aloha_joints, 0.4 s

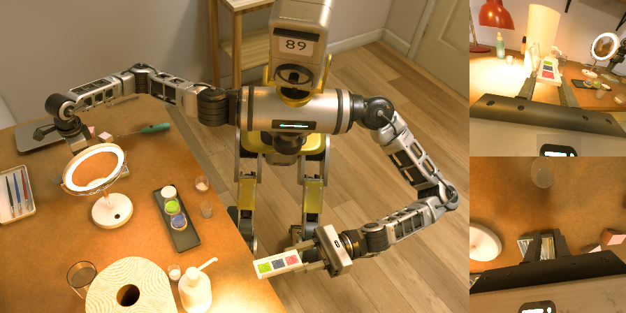R joints 103 128 -86 100 -95 105 -156, 119 -622 804, 1 1 -100, -80 -60 -1, 26. L joints 41 43 -52 115 108 -20 133, 453 -4 867, 34 -94 0, -94 -34 0, 41. Torso joints 221. Base. Camera 885 -114 1706, -66 -4 -75, -6 100 0
[0.716, 0.758, -0.899, 1.999, 1.877, -0.345, 2.325, 0.37, 1.802, 2.238, -1.500, 1.741, -1.664, 1.839, -2.730, 0.24, 0.221, 0.000, 0.000, 0.000]

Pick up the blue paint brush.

[0.719, 0.758, -0.900, 2.000, 1.877, -0.344, 2.329, 0.28, 1.678, 2.113, -1.533, 1.612, -1.600, 1.677, -2.414, 0.24, 0.220, 0.000, 0.000, 0.000]
